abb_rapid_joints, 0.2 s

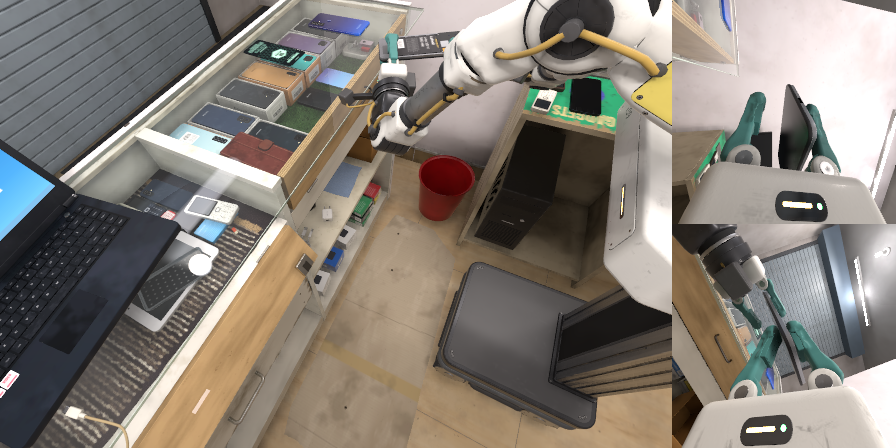R joints -53 78 -49 136 22 -115 -34, 462 -140 1024, 88 41 24, -22 -10 97, 6. L joints -16 66 -1 83 -49 -81 106, 579 -113 1011, 41 -89 20, -21 12 97, 40. Torso joints 691. Camera 363 479 1368, 30 -45 -84, -89 -46 -7
T_ROB_R: MoveAbsJ [-53.3,77.7,-49.2,136.2,22.1,-115.1,-34.3], vmax, fine, tool0;
T_ROB_R: g_MoveTo 6.3;
T_ROB_L: MoveAbsJ [-16.2,65.6,-1.1,82.7,-48.6,-81.4,106.4], vmax, fine, tool0;
T_ROB_L: g_MoveTo 39.9;
Set_torso [691.2];

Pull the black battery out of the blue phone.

T_ROB_R: MoveAbsJ [-53.5,77.3,-49.2,135.2,22.5,-114.0,-34.8], vmax, fine, tool0;
T_ROB_R: g_MoveTo 0.0;
T_ROB_L: MoveAbsJ [-16.3,65.5,-0.6,83.4,-48.0,-81.7,105.7], vmax, fine, tool0;
T_ROB_L: g_MoveTo 40.0;
